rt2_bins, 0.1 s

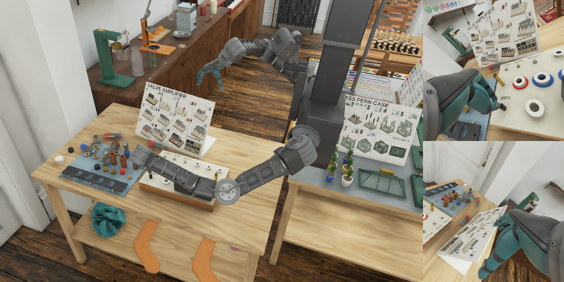R 515 -24 1183, 0 0 -100, 100 0 0, 96, tips 15 -12 123, 21 106 124, 4 106 125, -13 107 122. L 651 371 930, 2 -5 -100, -49 87 -6, 0, tips 15 -38 124, 16 -55 126, 6 -45 66, -10 -42 59. Base. Camera 69 1239 1936, 25 -73 -63, -94 -34 3

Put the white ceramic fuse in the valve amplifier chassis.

0 128 128 128 128 128 128 0 128 128 128 128 128 128 128 128 128 128 128 128 128 128 127 128 128 128 254 128 128 128 128 128 128 128 128 128 128 128 128 128 128 128
